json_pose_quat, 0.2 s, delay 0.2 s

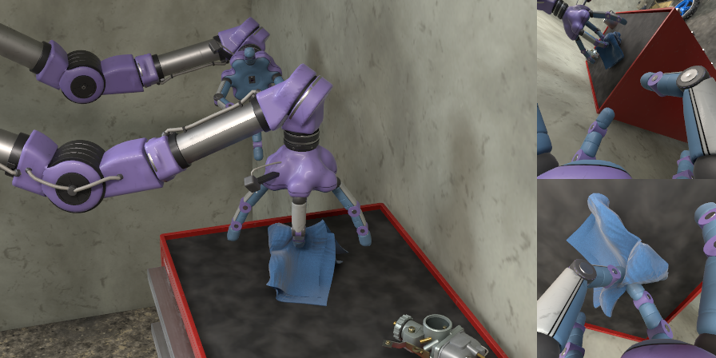R 752 -330 77, 0 1 -100, 19 98 1, 1, tips 0 -12 175, 116 0 177, 0 9 173, -116 0 177. L 720 105 129, -5 -96 -28, -99 7 -8, 60, tips 0 40 179, 146 0 157, 0 -40 179, -146 0 158. Camera 534 -1660 905, 11 88 -47, 99 -12 0
{"right": {"position": [0.752, -0.330, 0.077], "rotation": [0.000, 0.094, 0.996, 0.003], "gripper": 0.001, "thumb": [0.000, -0.012, 0.175], "index": [0.116, 0.000, 0.177], "middle": [0.000, 0.009, 0.173], "ring": [-0.116, 0.000, 0.177]}, "left": {"position": [0.720, 0.105, 0.129], "rotation": [0.418, 0.528, -0.601, 0.430], "gripper": 0.060, "thumb": [0.000, 0.040, 0.179], "index": [0.146, 0.000, 0.157], "middle": [0.000, -0.040, 0.179], "ring": [-0.146, 0.000, 0.158]}}

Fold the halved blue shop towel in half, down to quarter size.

{"right": {"position": [0.754, -0.332, 0.083], "rotation": [-0.003, 0.085, 0.996, -0.010], "gripper": 0.000, "thumb": [0.000, -0.007, 0.173], "middle": [0.000, 0.003, 0.170], "ring": [-0.116, 0.000, 0.176]}, "left": {"position": [0.720, 0.104, 0.128], "rotation": [0.418, 0.528, -0.602, 0.429]}}
